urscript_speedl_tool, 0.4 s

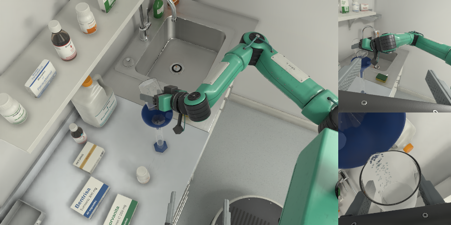R -79 862 548, -71 47 52, -70 -48 -53, 70. L 54 685 143, 14 16 98, 99 4 -14, 110. Camera 1241, -2 87 48, 100 2 0

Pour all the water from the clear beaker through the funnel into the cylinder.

speedl(in_tool([0.000, 0.000, 0.000, 0.00, 0.00, 0.00]), a=5) # right
rq_move(109) # right
speedl(in_tool([0.000, 0.000, 0.000, 0.00, 0.00, 0.00]), a=5) # left
rq_move(0) # left
